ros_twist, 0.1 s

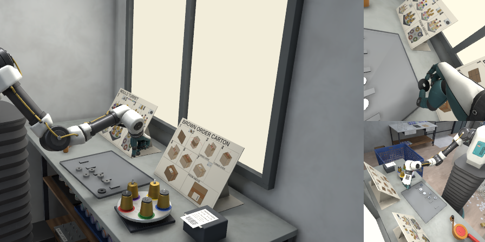R 539 -332 122, 0 -1 -100, 84 54 0, 17, tips 17 24 107, 17 68 108, 6 45 63, -10 42 56, -22 42 51. Base. Camera -485 -1585 827, 68 66 -31, 71 -70 7

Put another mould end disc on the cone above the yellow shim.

twist: {linear: {x: -0.084, y: -0.204, z: 0.074}, angular: {x: 0.00, y: 0.00, z: -0.42}}
gripper: {position: 0.002}
thumb: {thumb_x: 0.000, thumb_y: 0.000, thumb_z: 0.000}
index: {index_x: 0.000, index_y: 0.000, index_z: 0.000}
middle: {middle_x: 0.000, middle_y: 0.000, middle_z: 0.000}
ring: {ring_x: 0.000, ring_y: 0.000, ring_z: 0.000}
little: {little_x: 0.000, little_y: 0.000, little_z: 0.000}
cmd_vel: {linear: {x: 0.000, y: 0.000}, angular: {z: 0.00}}
